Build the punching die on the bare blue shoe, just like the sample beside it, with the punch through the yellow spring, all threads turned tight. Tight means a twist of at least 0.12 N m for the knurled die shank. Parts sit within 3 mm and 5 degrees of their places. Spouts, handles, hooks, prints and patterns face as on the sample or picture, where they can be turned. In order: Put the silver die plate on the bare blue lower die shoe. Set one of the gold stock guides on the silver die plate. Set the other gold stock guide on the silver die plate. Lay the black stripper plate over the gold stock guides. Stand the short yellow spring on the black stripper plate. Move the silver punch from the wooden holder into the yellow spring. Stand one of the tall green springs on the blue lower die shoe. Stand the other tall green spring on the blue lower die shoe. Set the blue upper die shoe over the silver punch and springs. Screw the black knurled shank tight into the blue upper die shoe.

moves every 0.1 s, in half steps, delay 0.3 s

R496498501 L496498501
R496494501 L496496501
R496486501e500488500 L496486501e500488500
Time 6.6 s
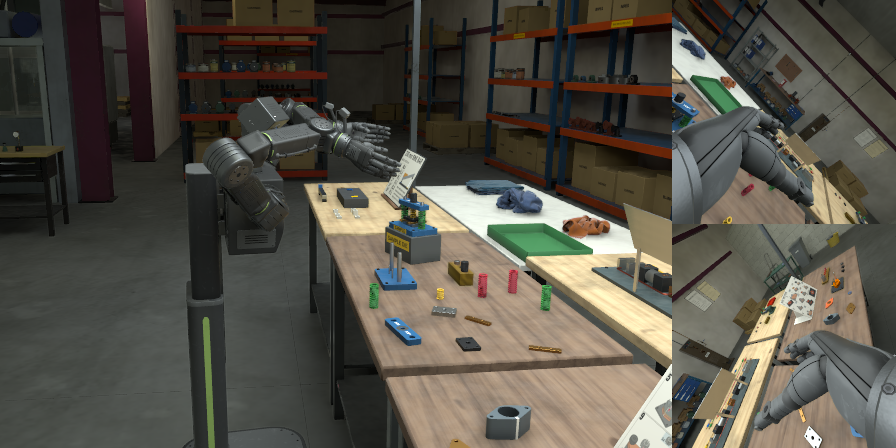C513 R533552684591523534526530408080t513490603i518589604m503590605r489590602l476588586e432549644 L529542772574506433433496426081t513510603i518411604m503411605r489410602l476412586e455535852

R496472501e500472500 L496472501e500472500
R497456503e500456500 L497456503e500456500
R497442503e500446502 L497442503e498448500
R497434503e500442502 L497434503e498446500
R496436501e500444502 L496436501e498444500
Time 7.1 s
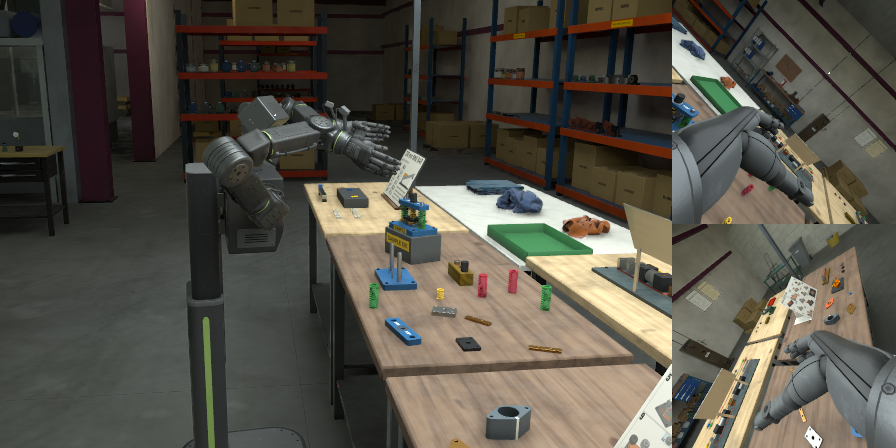C513 R533550684591524534526530408080t513490603i518589604m503590605r489590602l476588586e432548644 L529540772574506433433496426081t513510603i518411604m503411605r489410602l476412586e455534852

R496440501e500446500 L496442501e500446500
R496444501e500448500 L496444501e500446500
R498446500e500446500 L496446501e500446500
R498446500e500446500 L497444503e500446500
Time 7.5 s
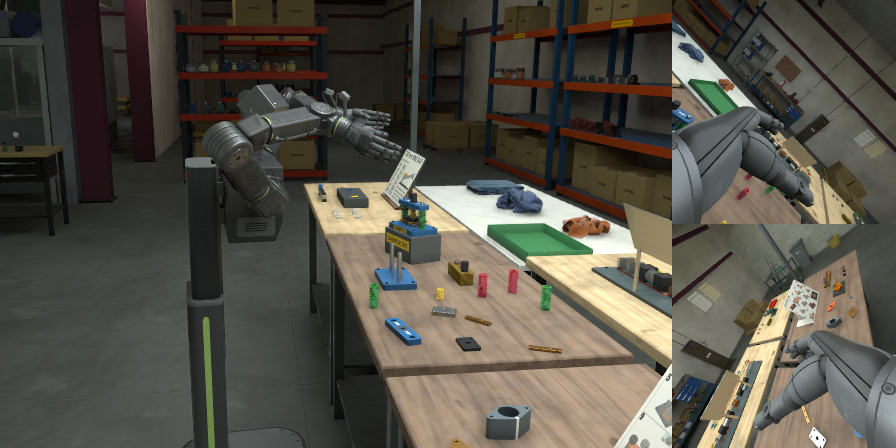C513 R533540685591524534526530408080t513490603i518589604m503590605r489590602l476588586e432538644 L529530772574507433433496426081t513510603i518411604m503411605r489410602l476412586e455525852

R496446501e500446500 L497446503e500446500
R497442503e500446500 L497444503e500446500
R497444503e500446500 L496446501e500446500
R496446501e500446500 L496446501e500446500
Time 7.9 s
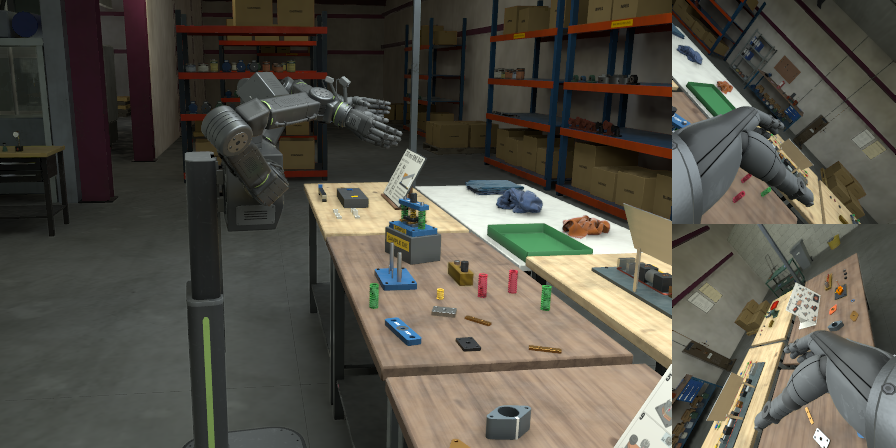C513 R533531684591524534526530408080t513490603i518589604m503590605r489590602l476588586e432529644 L529521772574507433433496426081t513510603i518411604m503411605r489410602l476412586e455516852

R496446501e500446500 L496446501e502446500
R496446501e500446500 L496444501e500446500
R496448501e500448500 L496448501e502448500
R497460503e502452498 L496460501e504450499
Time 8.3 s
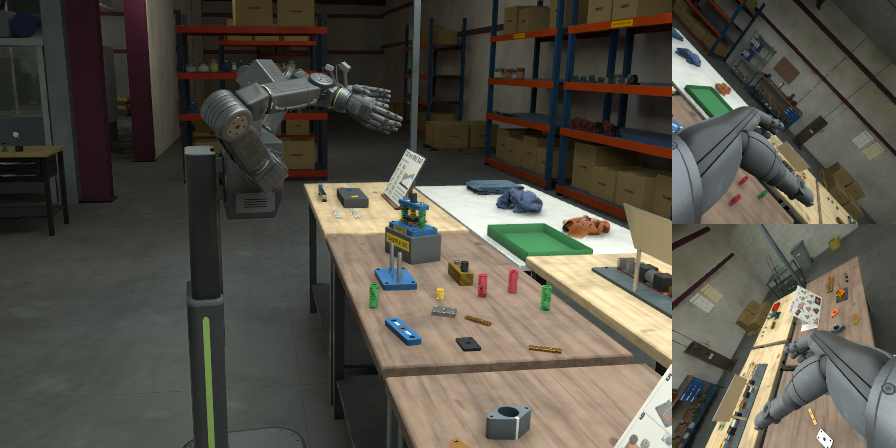C513 R533522684591524534526530408080t513490603i518589604m503590605r489590602l476588586e432520644 L529512772574507433433496426081t513510603i518411604m503411605r489410602l476412586e455507852

R497474503e502468498 L496476501e504466499
Re502484498 Le502482500
L498496502
hold
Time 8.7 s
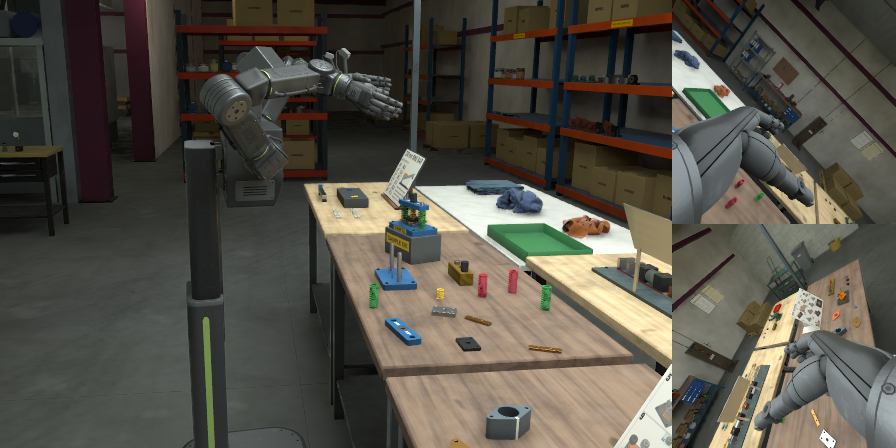C513 R533513684591524534526530408080t513490603i518589604m503590605r489590602l476588586e432511644 L529503772574506433433496426081t513510603i518411604m503411605r489410602l476412586e455498852

hold
hold
hold
B502497496
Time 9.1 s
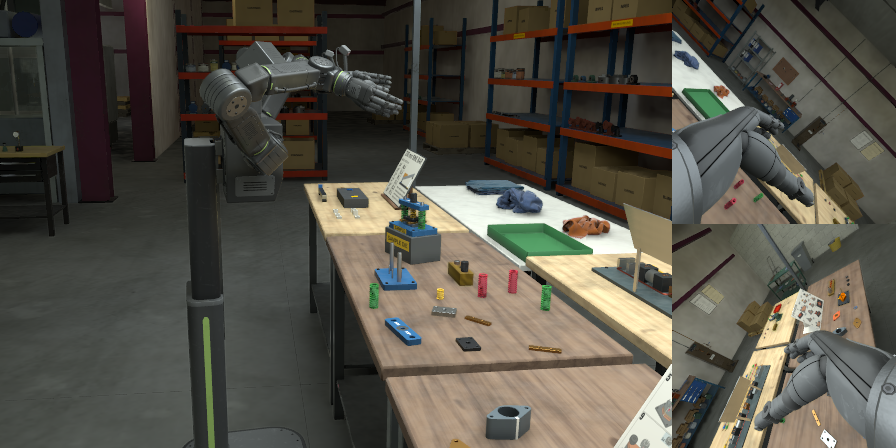C513 R533512685591524534526530408080t513490603i518589604m503590605r489590602l476588586e432509644 L529502772574506433433496426081t513510603i518411604m503411605r489410602l476412586e456496852

B507488487
B514475473
B520462460
L512502479 B524452450
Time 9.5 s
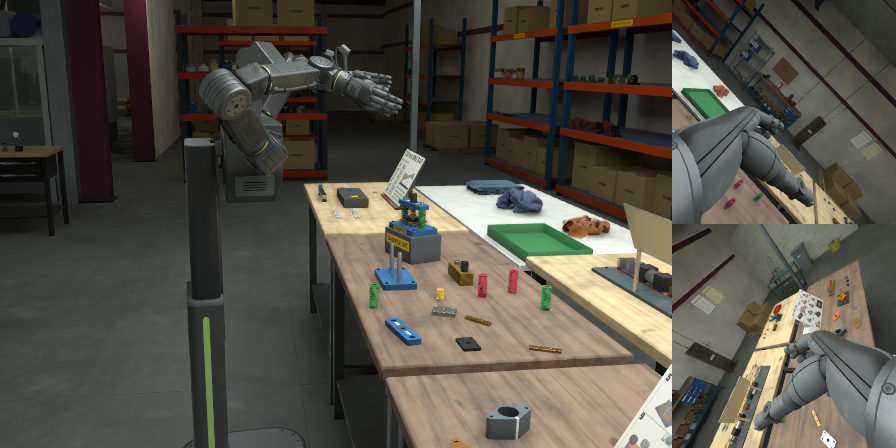C513 R532512684591523533526530408080t513490603i518589604m503590605r489590602l476588586e432509643 L530502771573506432433496426081t513510603i518411604m503411605r489410602l476412586e456496852

B527446444
R502502489 B529443440
B528443440
B526447444
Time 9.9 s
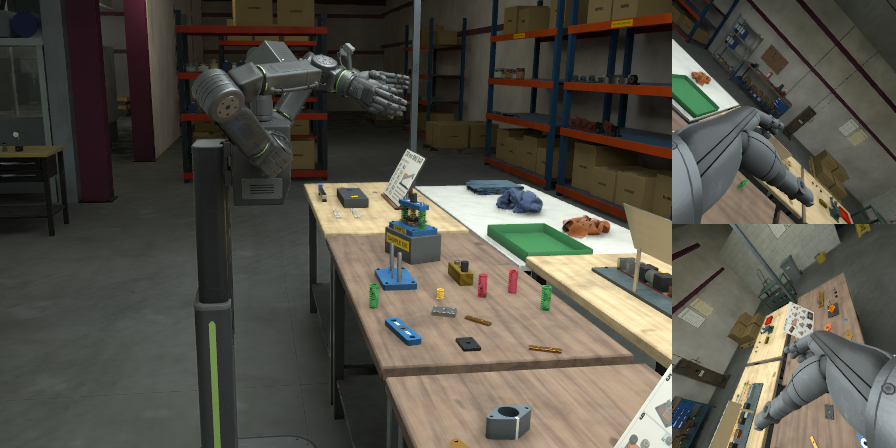C513 R536512651595524520513530405080t513490603i518589604m503590605r489590602l476588586e429510625 L545502738563507423423495436081t513510603i518411604m503411605r489410602l476412586e484495828

B523454452
B519465462
B512476475
B505489488
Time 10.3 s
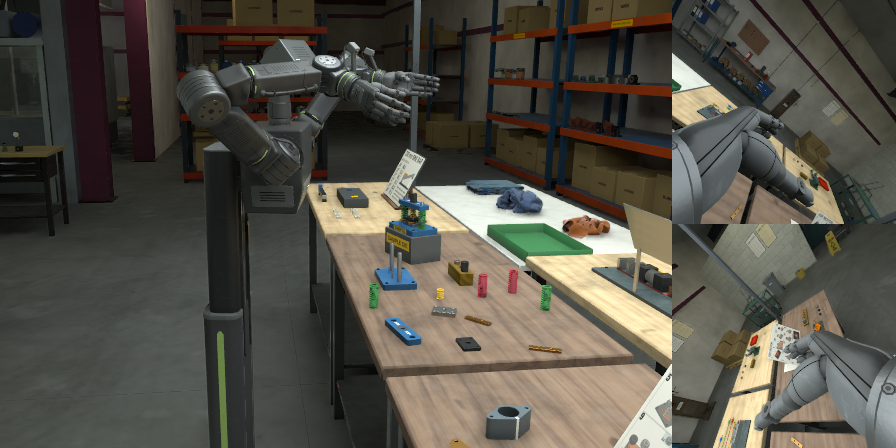C513 R533512617597524506499530405080t513490603i518589604m503590605r489590602l476588586e425510610 L555502702551507414415496448081t513510603i518411604m503411605r489410602l476412586e504495804

hold
hold
hold
hold
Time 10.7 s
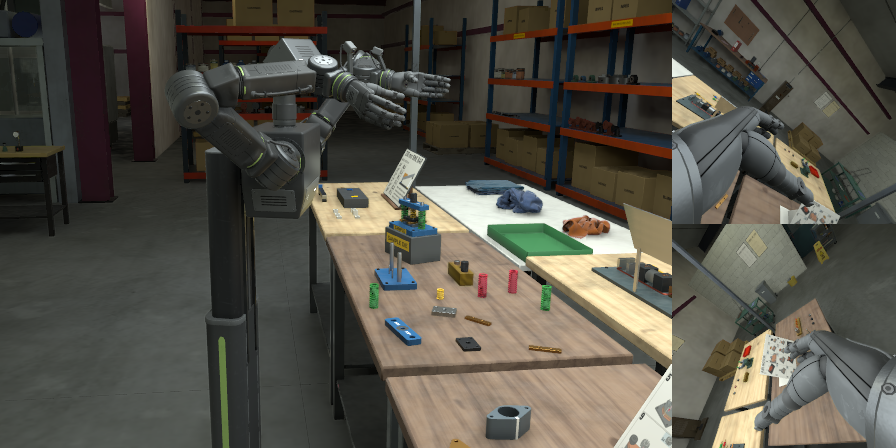C513 R530513602597524500493530405080t513490603i518589604m503590605r489590602l476588586e421509601 L558502685546507411411496454081t513510603i518411604m503411605r489410602l476412586e516496789

hold
hold
hold
hold
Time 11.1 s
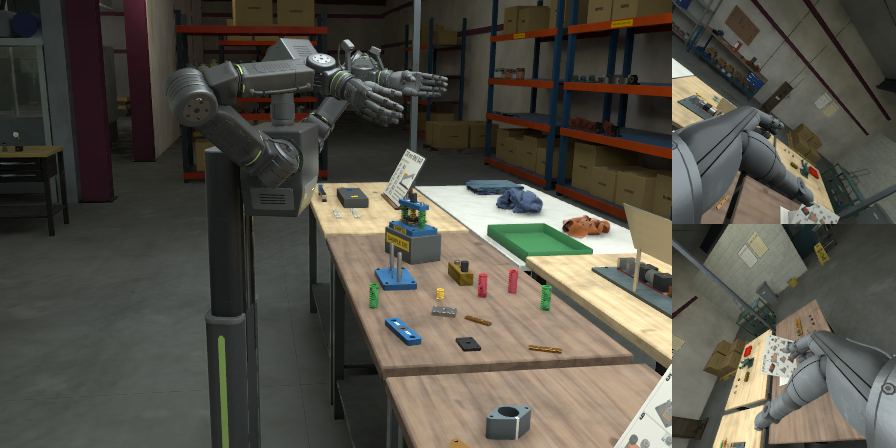C513 R530512605597524500493530405080t513490603i518589604m503590605r489590602l476588586e421510601 L557502688546506411411495454081t513510603i518411604m503411605r489410602l476412586e516496788

hold
L497500505
L502506500501502504500
L505520493501504512500
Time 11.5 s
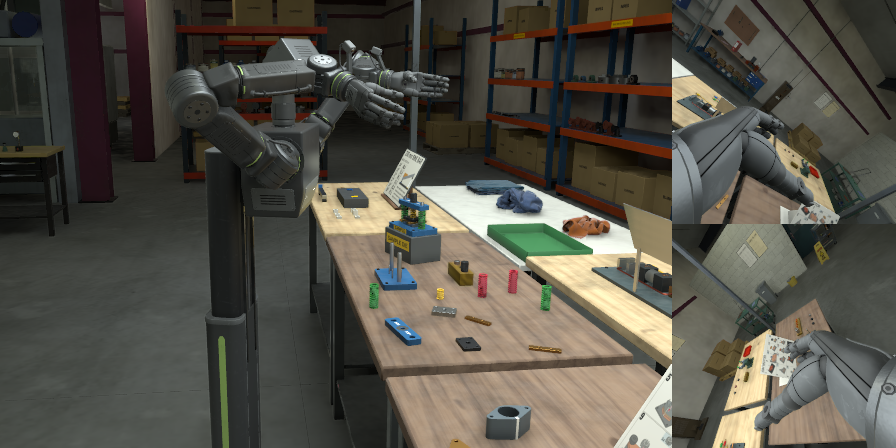C513 R530512604597523500493530405080t513490603i518589604m503590605r489590602l476588586e421510601 L557502687546507411411496454081t513510603i518411604m503411605r489410602l476412586e516496788

L506536490501506524500
L503554487502508536500
L501570485502512547500
L496584480501518557500
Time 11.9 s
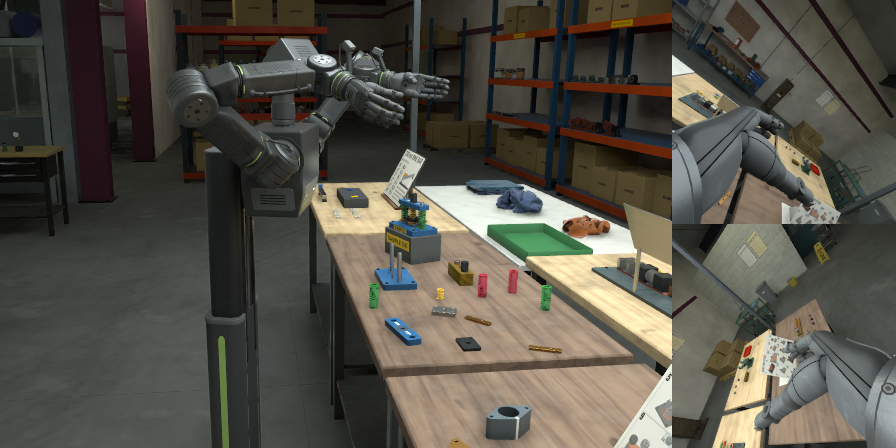C513 R530512604597524500493530405080t513490603i518589604m503590605r489590602l476588586e421510601 L558504686545509411411492455081t513510603i518411604m503411605r489410602l476412586e516496788

L488594474497522568500
L476598466493526579500e538538498
L465594461487528589500e540542497
L451582456479530597500e544550496
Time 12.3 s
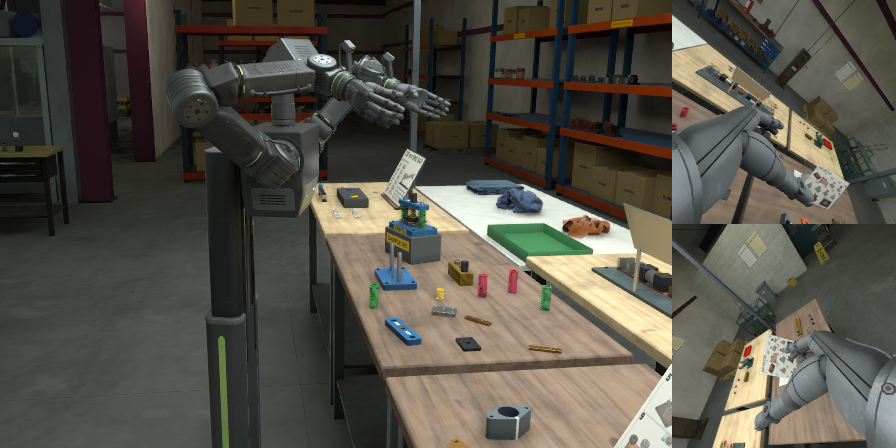C513 R530512604597524500493530405080t513490603i518589604m503590605r489590602l476588586e421510601 L558517683534520408414468461081t513510603i518411604m503411605r489410602l476412586e521499788

L444562453468530604500e549560497
L444538451457526610500e549566499
L455512453446520615500e549576499
L476486456436510617500e547582500
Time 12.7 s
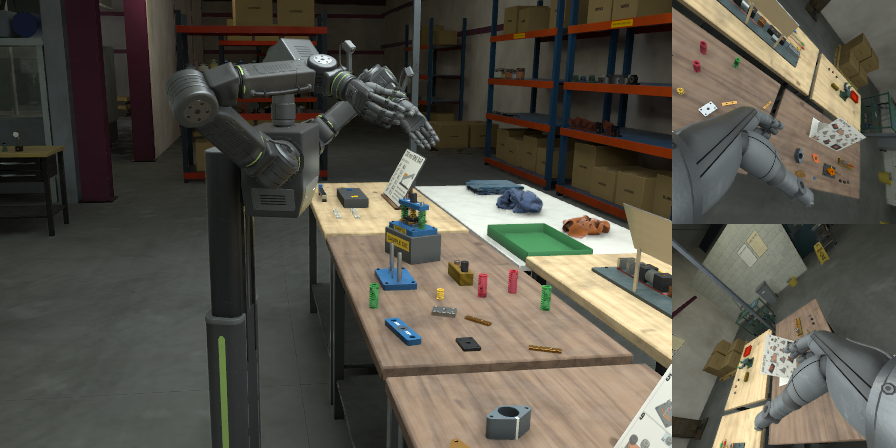C513 R530512604597524500493530405080t513490603i518589604m503590605r489590602l476588586e421510601 L551533676506523403437425478081t513510603i518411604m503410605r489410602l476412586e528506787

L506466464429500621500e546592502
L548456475427486621500e541596501
L592460488427470623500e536602504
L634480505431454624500e530606504
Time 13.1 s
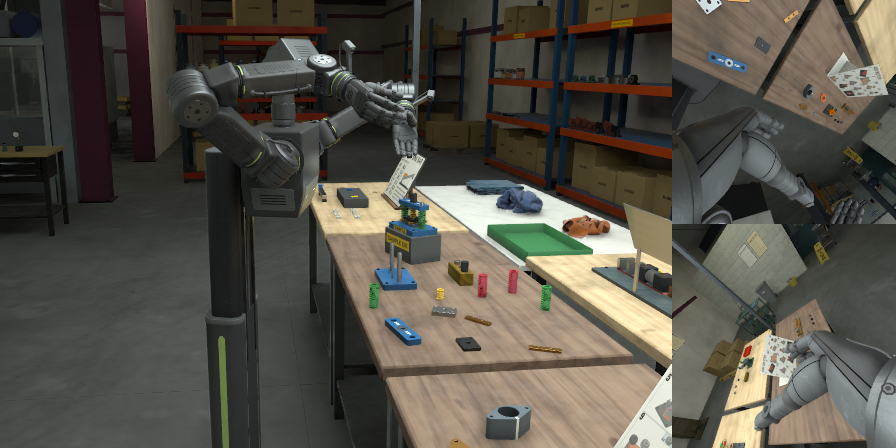C513 R530512604597524500493530405080t513490603i518589604m503590605r489590602l476588586e421510601 L544534667491490401497401511081t513510603i518411604m503410605r489410602l476412586e536518786

L667516524440442626500e523608503
Re504500499 L688562542451434628500e515610505
L689614558465428629500
L675664569480428630500e503606503
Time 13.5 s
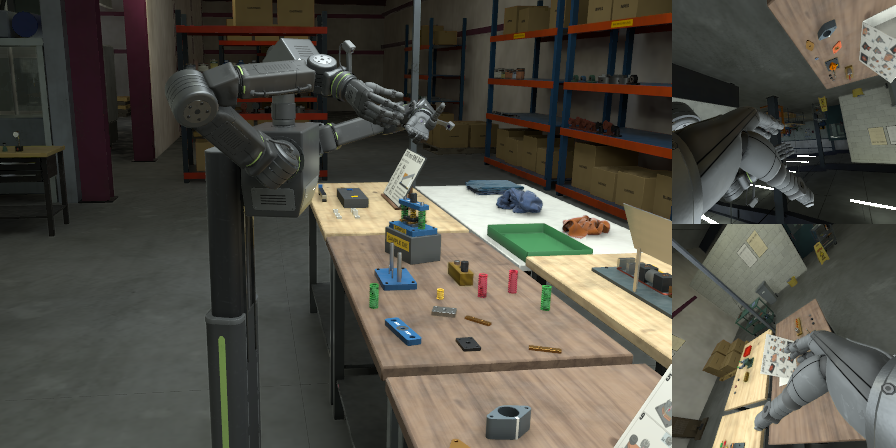C513 R530512604597524500493530405080t513490603i518589604m503590605r489590602l476588586e421510601 L561527665529457415554434552081t513510603i518411604m503410605r489410602l476412586e542533786

L644706576494432628500e495602507
L604736579504440628500e489602507
L560752583514448626500e485592507
L524748589523456620500e483580506
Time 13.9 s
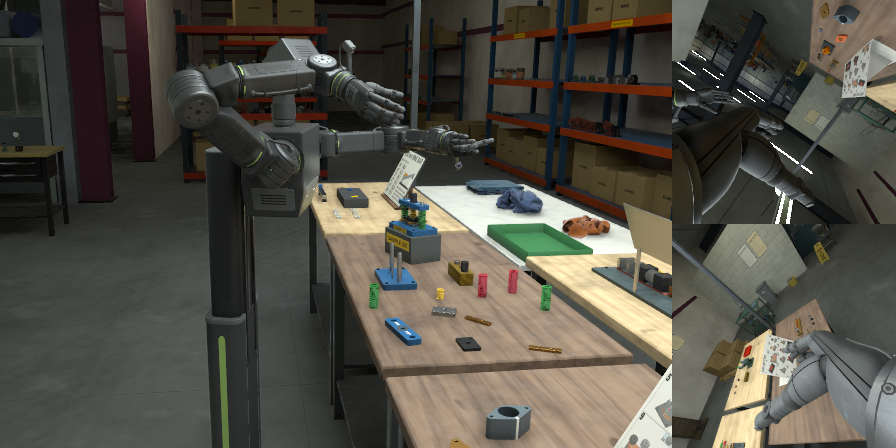C513 R530512604597524500493530405080t513490603i518589604m503590605r489590602l476588586e421510600 L594546675582486445554491583081t513510603i518411604m503410605r489410602l476412586e544551787

L497730597535464611500e485560505
L469700601544476603500e488542503
L446668596546490594500e490532502
L425632585538502588500e490528502
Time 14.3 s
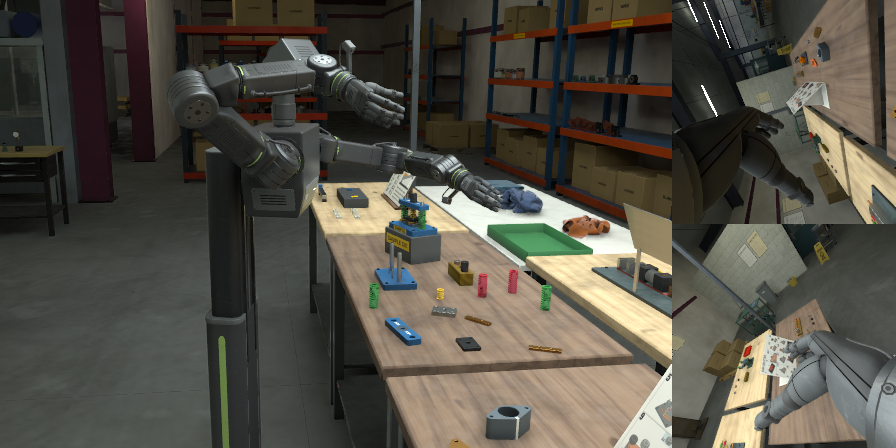C513 R530512604597524500493530405080t513490603i518589604m503590605r489590602l476588586e421510600 L605590689581552473524512596081t513510603i518411604m503410605r489410602l476412586e542567789

L415600568528510580500
L414570556520514571500
L420548545512516561500
L432530534507516550500
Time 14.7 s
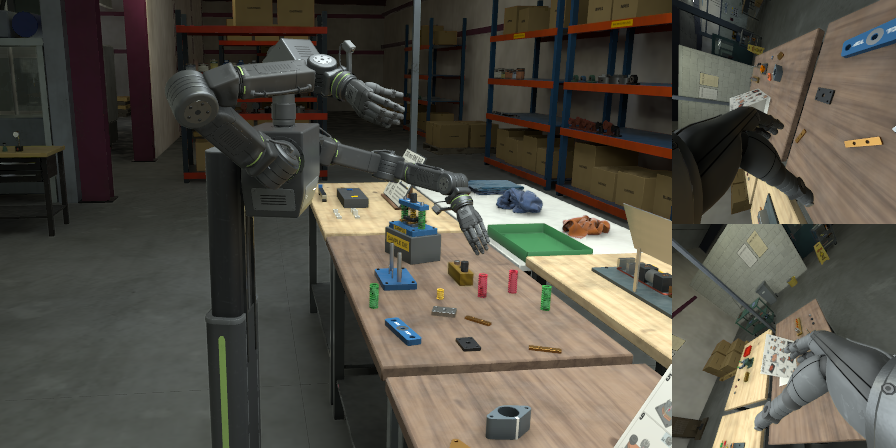C513 R530512604597524500493530405080t513490603i518589604m503590605r489590602l476588586e421510600 L595620706543590495516498599081t513510603i518411604m503410605r489410602l476412586e539573790

L448518524502514538500
L464508514502510526500
L479502509
L491500504499502506500
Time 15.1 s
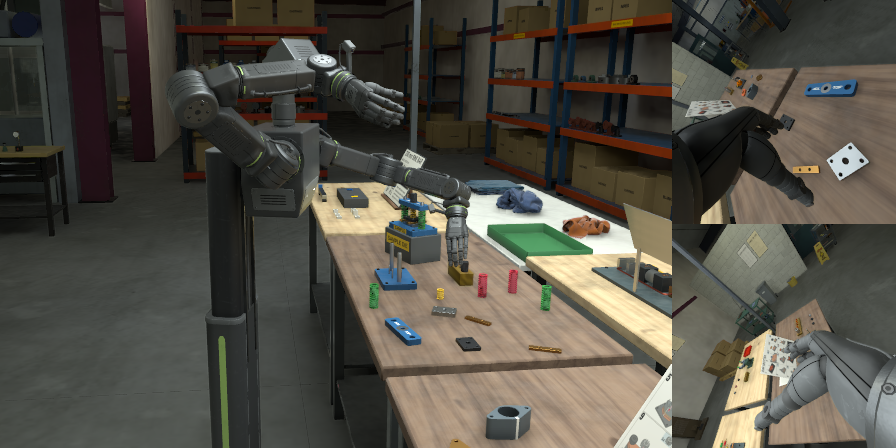C513 R530512604597524500493530405080t513490603i518589604m503590605r489590602l476588586e421510600 L581629713509600500525498597081t513510603i518411604m503410605r489410602l476412586e538576791

hold
L498498500
hold
hold
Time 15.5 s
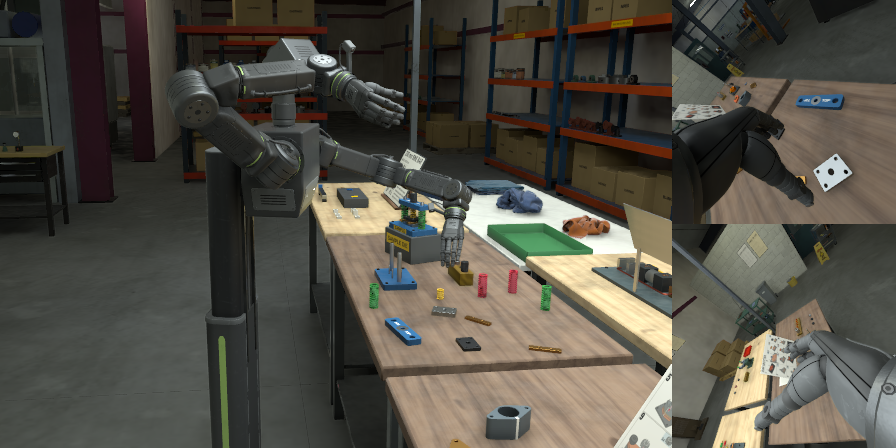C513 R530512604597524500493530405080t513490603i518589604m503590605r489590602l476588586e421510600 L578630715500600500529500596081t513510603i518411604m503410605r489410602l476412586e538577790

hold
hold
L497498503
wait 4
Lr500501500
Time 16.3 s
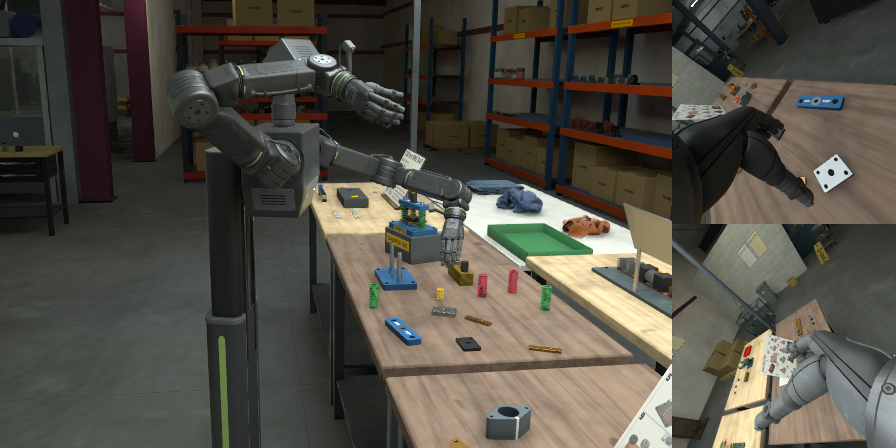C513 R530512604597524500493530405080t513490603i518589604m503590605r489590602l476588586e421510600 L578629715500600500529500596081t513510603i518411604m503410605r489410602l476412586e538577791

L498498500i501500500m501500500r500517501l501507503
Li502500500r501544489l503531505
Lm502500500r502553464l506551489
Lr502536455l505546464
Lr501512466l505522461
Ll501503476
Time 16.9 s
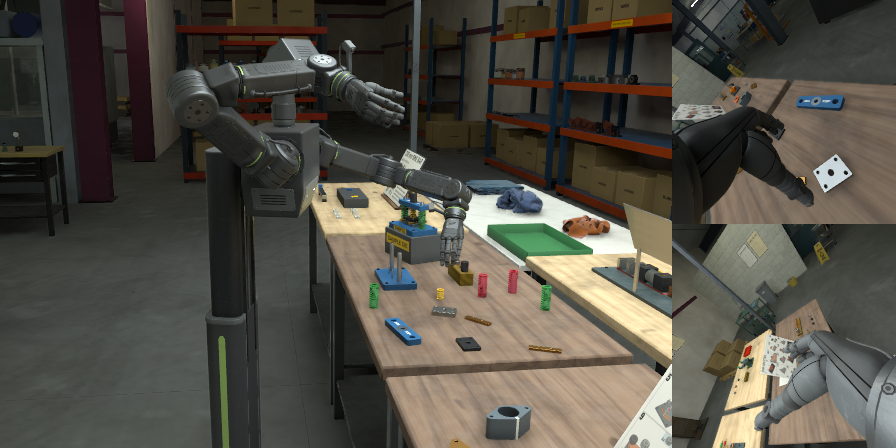C513 R530512604597524500493530405080t513490603i518589604m503590605r489590602l476588586e421510600 L578629715500600500529500596081t513510603i519411604m504410605r490431602l478423590e538577791

Lr500500496l499498493
L498502502t500498501i500505501m500503500l500500497
L498516502t500492501i500511501m500508500
L498538502t500489501i500507501m500512500
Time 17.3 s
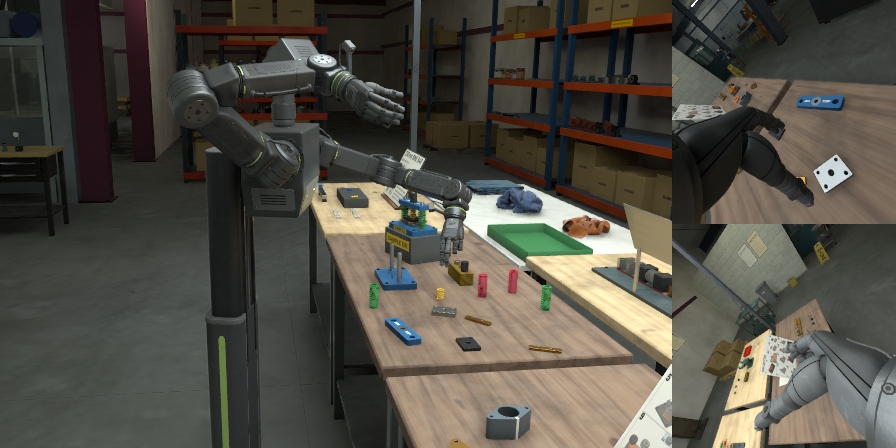C513 R530512604597524500493530405080t513490603i518589604m503590605r489590602l476588586e421510600 L578629715500600500529500596081t513511603i520411604m505410605r491466557l482467552e538577791

L496574501t500493500i500505500m500506500
L498604500t500495500i500504500m500505500
L496624501502500500500t500494501i500503500m500503500r500500499
L497626503t500481500i500509500m500510499r500500498l500500498e491550461
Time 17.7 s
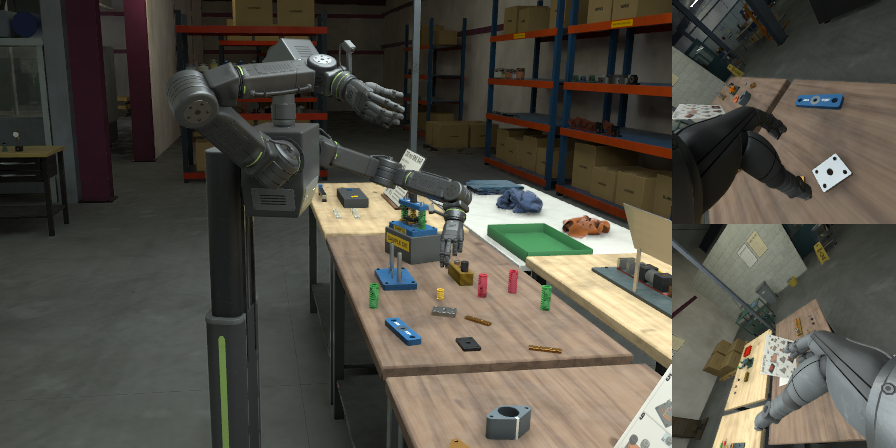C513 R530512604597524500493530405080t513490603i518589604m503590605r489590602l476588586e421510600 L578632715500600500529500596072t513503604i520420606m505418605r492466556l482467550e537579790

L497604503t500496500i500501500m500502500r500499500l501500500
L498574502t500504499m500499500r500500501l500500501
L498540500r500500501l500500501
hold
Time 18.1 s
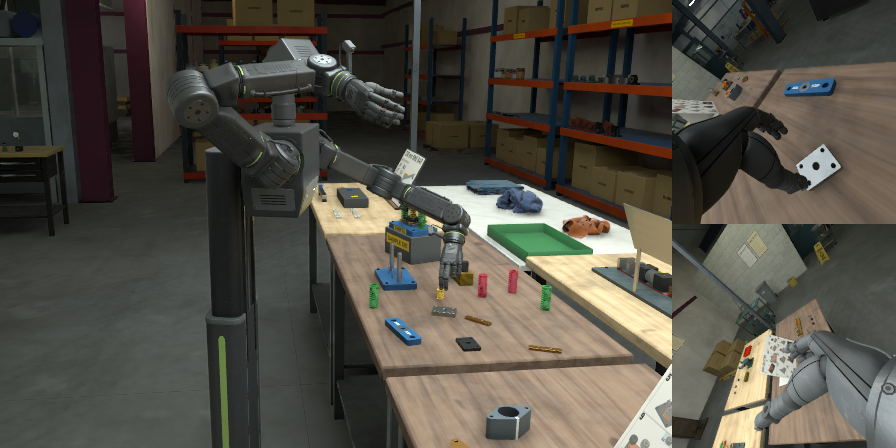C513 R530512604597524500493530405080t513490603i518589604m503590605r489590602l476588586e421510600 L578651715499600500529500596056t513494605i520425606m505425605r492467555l482467550e536587785

Lt500502500
hold
hold
L498506502
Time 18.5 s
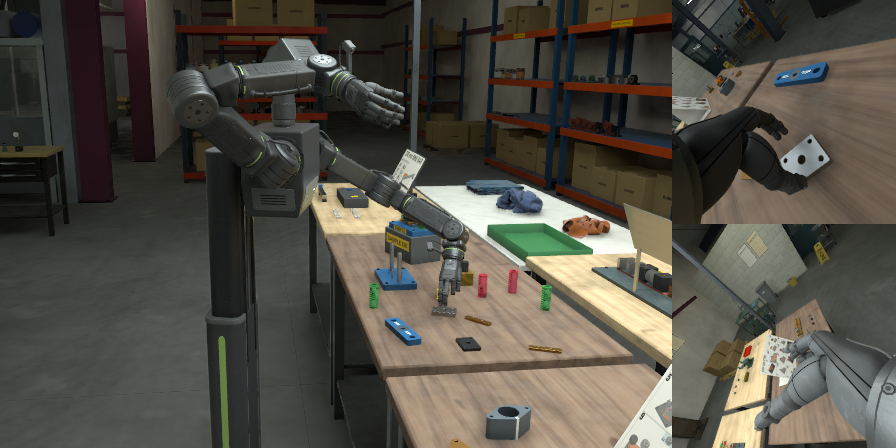C513 R530512604597524500493530405080t513490603i518589604m503590605r489590602l476588586e421510600 L578660715500600501529500596060t513497604i520424606m505424605r492466556l482467550e535591781

L498516502
L497532503
L497540503498498500500
L498540502
L498532502
